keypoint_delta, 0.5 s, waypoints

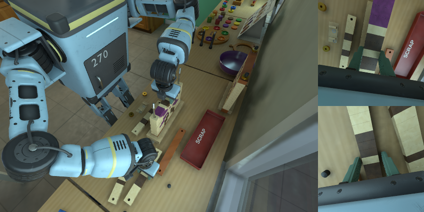R -81 718 136, -11 98 -17, -86 0 51, 48. L 28 539 425, 10 98 18, 86 1 -51, 35. Base. Camera 733, -2 81 58, 100 2 0

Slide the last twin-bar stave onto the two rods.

R500494498482500514520499491 L501495500510500494488499507 B500500500
